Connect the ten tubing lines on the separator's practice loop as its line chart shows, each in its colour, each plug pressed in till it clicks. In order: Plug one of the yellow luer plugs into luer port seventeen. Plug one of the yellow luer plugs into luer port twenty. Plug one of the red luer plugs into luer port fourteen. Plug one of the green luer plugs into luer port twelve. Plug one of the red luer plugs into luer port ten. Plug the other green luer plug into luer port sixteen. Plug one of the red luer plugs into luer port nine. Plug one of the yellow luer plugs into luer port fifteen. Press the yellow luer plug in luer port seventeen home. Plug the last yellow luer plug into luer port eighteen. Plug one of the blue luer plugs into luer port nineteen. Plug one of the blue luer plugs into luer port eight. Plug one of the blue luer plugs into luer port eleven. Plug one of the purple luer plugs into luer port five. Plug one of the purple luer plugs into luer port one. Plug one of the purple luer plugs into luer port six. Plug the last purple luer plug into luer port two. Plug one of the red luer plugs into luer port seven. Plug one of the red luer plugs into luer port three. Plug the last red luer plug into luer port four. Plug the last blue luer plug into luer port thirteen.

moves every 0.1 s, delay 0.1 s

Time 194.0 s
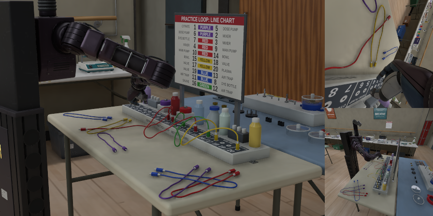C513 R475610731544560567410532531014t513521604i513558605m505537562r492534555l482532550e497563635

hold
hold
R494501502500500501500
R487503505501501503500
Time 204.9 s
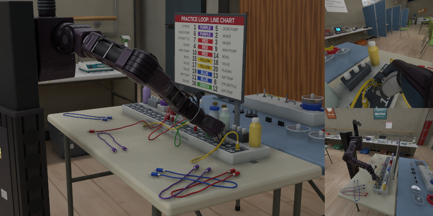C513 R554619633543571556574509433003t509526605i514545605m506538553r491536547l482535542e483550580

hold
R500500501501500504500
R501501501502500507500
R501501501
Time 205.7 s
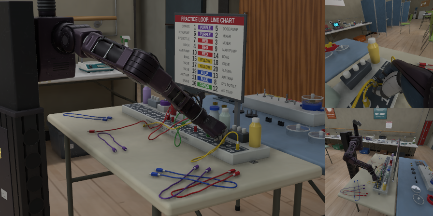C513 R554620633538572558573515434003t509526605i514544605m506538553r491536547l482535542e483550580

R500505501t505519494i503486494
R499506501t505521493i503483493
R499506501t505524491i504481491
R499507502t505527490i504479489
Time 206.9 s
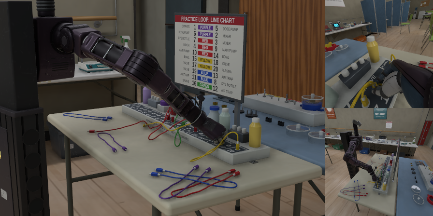C513 R554622633539571559573515434003t510524605i515542604m506538553r491536547l482535542e483551581

R499510502
R499510501
hold
hold
R500508501499500502500t507536483i506474483
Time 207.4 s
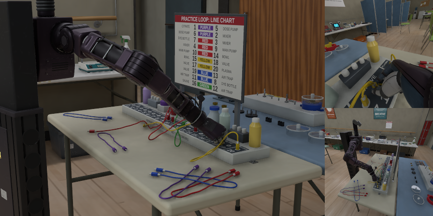C513 R554622633539571559573515434003t510524605i515542604m506538553r491536547l482535542e483551581

R500505501500500503500t507537483i506473483
R500505501502500505500t507537482
R501504500503500507500
R501505500504500508500
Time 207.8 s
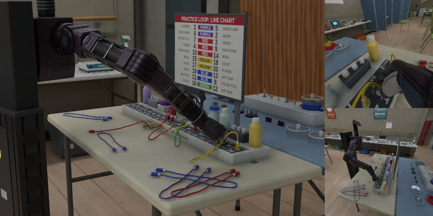C513 R554621633536571560573519434003t509525605i515541604m506538553r491536547l482535542e484550581

R501506499504500507500t508537482i506472482
R501507500503500505500
R500508500
R500509500500500502500
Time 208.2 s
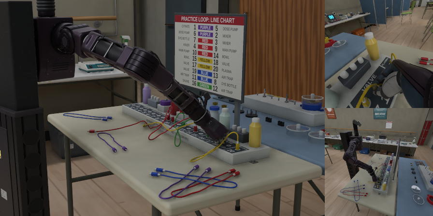C513 R555622633531570564571528435002t505525605i515539604m506538553r491536547l482535542e484549581

R499510500
R499510500
R499510500
hold
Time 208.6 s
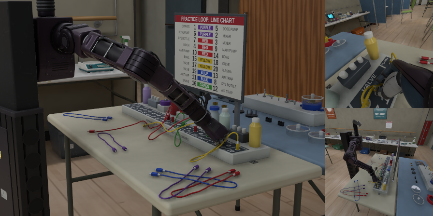C513 R555622633530570565570529435000t500526603i516535602m506538553r491536547l482535542e484549581

Ri504482487
hold
Rt511517492i500498499
Rt507509496m500499500
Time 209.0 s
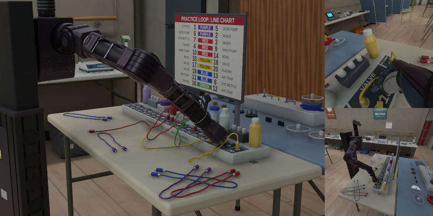C513 R554624632530571564570529435000t509549595i519519592m506539552r491536547l482535542e484550581

hold
Rt506510495i501495496
hold
hold
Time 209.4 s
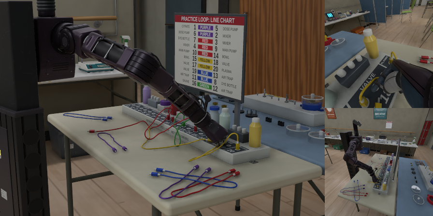C513 R554624632530571564570529435000t510550596i518521594m505539553r491536547l482535542e484550581

hold
Rt505510495
hold
hold
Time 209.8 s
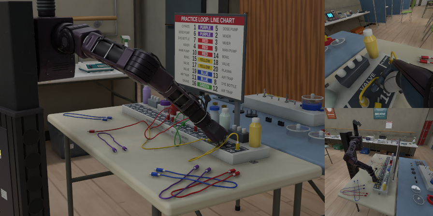C513 R554624632530571564570529435000t510551596i518520594m505540553r491536547l482535542e484550581

R500502501t506508496i501497498m500499500l500500501
R500500501t503498501i498509505m500499501r500498502l501499503
Rt500482506i496523509m500498504r500497504l501498506
Rt499475508i495532511m500497507r500498507l500499504
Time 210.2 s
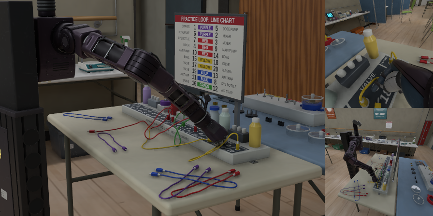C513 R554624632530571564570529435000t510550596i517522594m505540554r491535548l482534544e484550581

Rt500471508i497530510m500498505r500499506l500499503
Rt501480505i495531507m500499504r500500505l500500503
Rt502486503i495530505m500500503r500500504l500500503
Rt504497501i496524502m500500502l500500504
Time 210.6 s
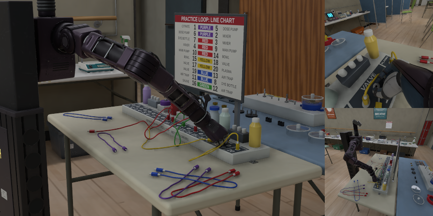C513 R554623633530571564570529435007t509524604i514549604m505537561r492534556l482533548e484549581

R501502499i496521501
Rt503500500i497521501l500500503
hold
Ri496521501r500500499l500500501
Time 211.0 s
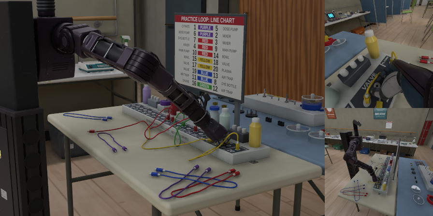C513 R554623633530571564571529435011t512522605i513554604m505537562r491534558l482533552e484549581

Ri497521501
R501502498t500499500i497522501
R501501498r500500498
R501501498i497522500l500500499
Rr500500498
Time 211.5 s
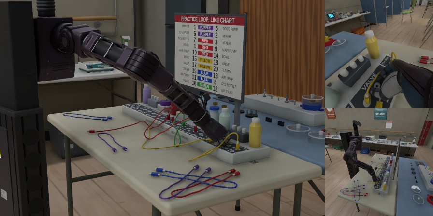C513 R554622633530571564571529435013t513522604i513557605m505537562r491534557l482533552e484549581

R501499496l500500498
R499496493
R496485487499500500500i497516500
R491471480498499500500i497511500
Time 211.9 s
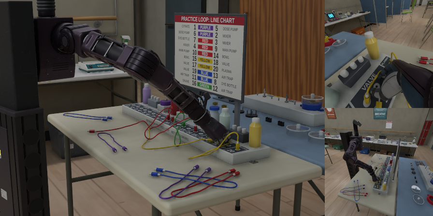C513 R554622633530571564571529435017t512522604i512565606m505537562r491534555l482533551e484547581

R487458475494496499500i498507500
R485452475488492498500i499505499
R486453478486491498500i499504499e491440496
R488460485490494498500i499502499e487458494
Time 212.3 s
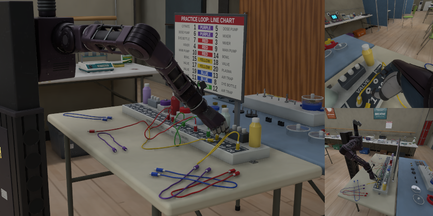C513 R549608625527575560575523438018t512521604i511566606m505537562r491534555l482533550e484526578

R490471491495496499500i501491500e487475493
R493483496i502489500e492487496
R497492499i502490500
hold
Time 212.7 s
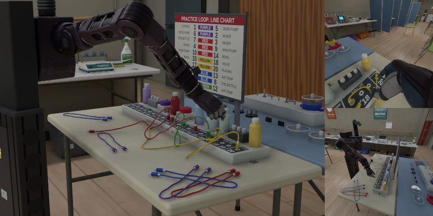C513 R545596620525580555579516441016t512521604i512563606m505537562r491534555l482533550e479514575

hold
hold
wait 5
R499498504
R498497507498499500500
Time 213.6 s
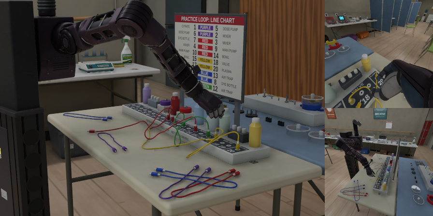C513 R545596620525580555579516441013t512521605i513558606m505537562r491534555l482533550e479513575

R496497515494495497500
R495497520489490495500
R496498518490490495500
R497499511493494497500
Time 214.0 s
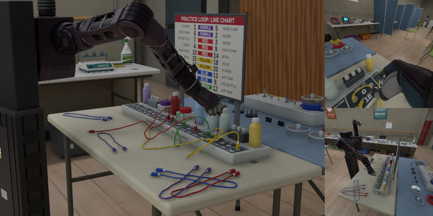C513 R544595624524583550583509445013t512521605i513558606m505537562r491534555l482533550e480514576

hold
R499499502
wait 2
R499498501
R499492501e500493500
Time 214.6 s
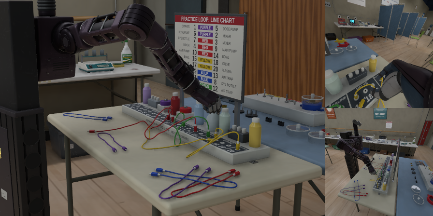C513 R544595627524585546586503449013t512521605i513558606m505537562r491534555l482533550e481516576

R499484501e500485500
R500476501e500477500
R499471501e499473500
R499471501e499473500
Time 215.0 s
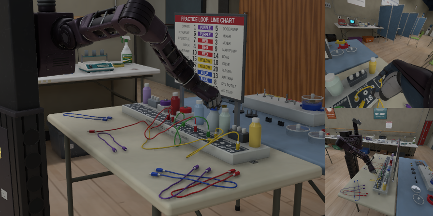C513 R544589627524585546586503449013t512521605i513558606m505537562r491534555l482533550e480510576

R499474501e499475500
R500479501e500479500
R500480501e500480500
R500481501e500481500
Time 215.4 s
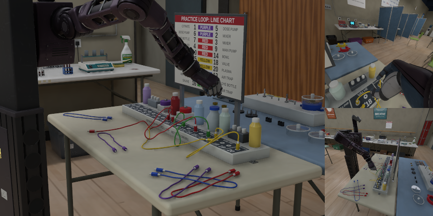C513 R544579627524585546586503449013t512521605i513558606m505537562r491534555l482533550e480500576

R499482501e500482500
R499483501e500483499
R499487500e502487499
Re502493500
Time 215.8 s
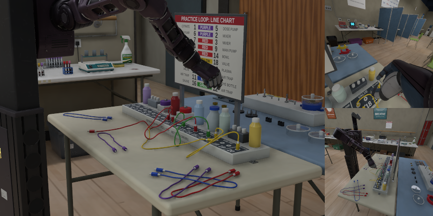C513 R544571627524585546586504449013t512521605i513558606m505537562r491534555l482533550e480493576

hold
hold
hold
hold
